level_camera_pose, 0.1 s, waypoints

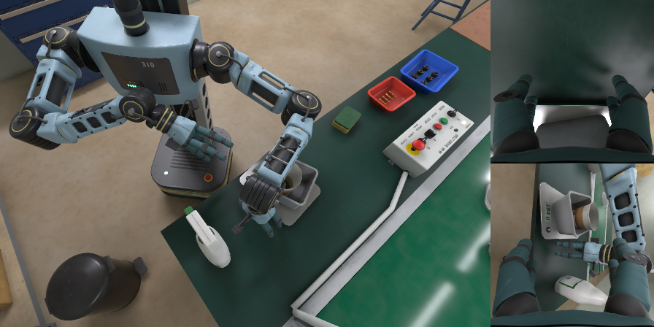R -68 558 322, 80 53 -27, 41 -82 -40, 112, tips 19 -66 131, 19 66 131, -19 66 131, -19 -66 131. L 53 698 189, 6 100 7, -72 0 69, 112, tips 19 65 131, 19 -65 131, -19 -65 131, -19 64 131. Camera 723, 2 89 46, 100 -2 0
R483639331580553473541418460112t500500500i500500500m500500500r500500500 L513674297506600507428500569112t500500500i500500500m500500500r500500500

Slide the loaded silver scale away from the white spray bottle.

R483639331580553472541418460112t500501500i500499500m500499500 L525676308506600505428501569112t500499500m500501500
